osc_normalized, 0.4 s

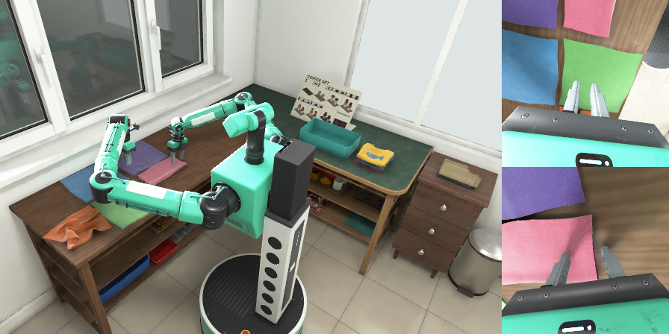R 653 -177 784, 1 13 -99, -5 -99 -13, 53. L 663 140 948, -1 -1 -100, -100 9 1, 18. Base. Camera -528 1008 1963, 41 -69 -60, -84 -54 5

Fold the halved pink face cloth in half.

[0.000, -0.002, -0.018, 0.000, 0.000, 0.000, 0.03, 0.000, 0.000, 0.000, 0.000, 0.000, 0.000, 0.67, 0.000, 0.000, 0.000]
